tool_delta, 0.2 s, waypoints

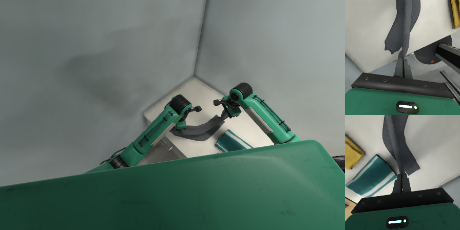R 300 638 391, -1 100 4, -28 -4 96, 3. L 35 636 319, 0 100 4, 11 4 -99, 3. Base. Camera 1609, 0 85 53, 100 0 0

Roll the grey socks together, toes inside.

R491446502500500502502 L518546502500500502502 B500500500
